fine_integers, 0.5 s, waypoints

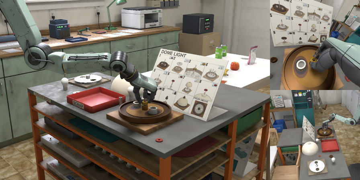R 653 -159 94, 7 32 -94, 98 -21 0, 12, tips 20 35 148, 21 77 150, 9 54 76, -14 51 67. Base. Camera 147 -1456 606, 32 90 -31, 94 -33 -1
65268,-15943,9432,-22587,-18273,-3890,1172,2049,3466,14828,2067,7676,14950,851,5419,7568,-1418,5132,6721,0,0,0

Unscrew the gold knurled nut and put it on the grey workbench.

65467,-15895,9523,-16198,-23371,-2904,0,2037,4669,14530,2270,6584,14706,850,5343,7616,-1421,5135,6714,5,0,3
